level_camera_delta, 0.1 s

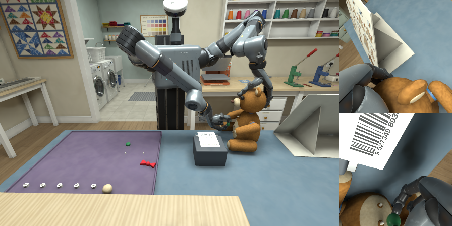R 283 382 704, 99 14 -10, -8 86 50, 7, tips 16 29 107, 25 60 109, 6 45 63, -14 43 56. L 364 255 683, -38 92 3, -92 -38 10, 96, tips 17 16 121, 29 -105 123, 6 -106 124, -17 -96 121. Base. Camera 469, -1 42 91, 100 2 0

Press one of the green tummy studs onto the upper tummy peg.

R506504500500502500493t502510496i499490495m500500500r500500500 L501503500500500500493t499460503i497541501m500530499r500507501 B500500500
